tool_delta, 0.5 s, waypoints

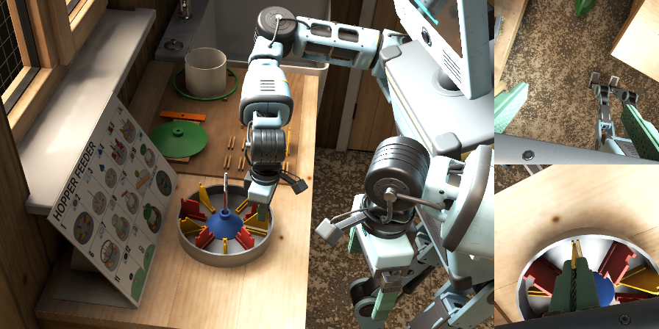R 71 992 932, 0 100 -1, -29 -1 -96, 3. L 200 685 521, 0 100 0, -15 0 99, 110. Base. Camera 1082, 2 67 74, 100 -4 0

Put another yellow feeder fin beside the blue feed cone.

R504500505500500500497 L500500500 B500500500
